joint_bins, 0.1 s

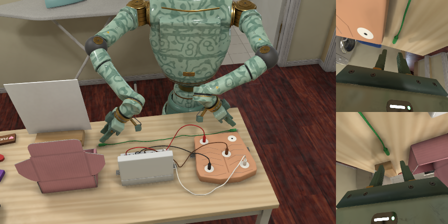R joints 97 31 -117 80 97 -110 -5, 578 -342 69, 14 -65 -74, 99 15 5, 44. L joints 94 17 -110 88 133 -137 49, 460 192 69, -13 62 -77, -97 -25 -3, 29. Torso joints 299. Base. Camera 1572 27 1080, -75 -7 -66, -8 100 -2

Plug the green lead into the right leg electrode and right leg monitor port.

126 128 126 128 126 127 126 103 127 125 124 125 130 126 127 68 128 128 128 128
